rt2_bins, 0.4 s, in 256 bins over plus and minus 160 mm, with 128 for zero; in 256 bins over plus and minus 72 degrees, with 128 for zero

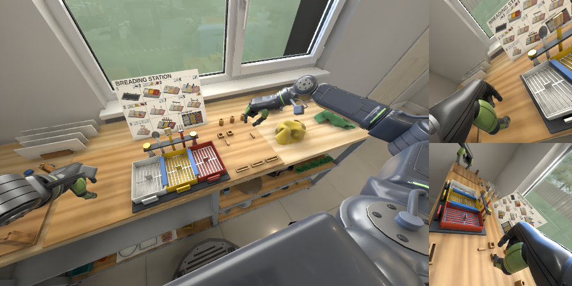R 481 -335 979, 14 20 -97, 56 80 24, 11, tips 15 28 124, 15 65 126, 6 44 74, -10 40 66, -21 39 60. L 400 253 961, 4 1 -100, -99 -13 -5, 22, tips 15 -21 124, 15 -73 126, 7 -43 74, -10 -40 66, -21 -39 60. Base. Camera 95 -28 1375, 62 -23 -75, -35 -94 0

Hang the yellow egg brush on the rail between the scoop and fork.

1 128 128 128 128 128 128 226 128 128 128 128 128 128 128 128 128 128 128 128 128 128 128 128 128 128 128 128 128 196 128 128 128 128 128 128 128 128 128 128 128 128 128 128 128 128 128 128
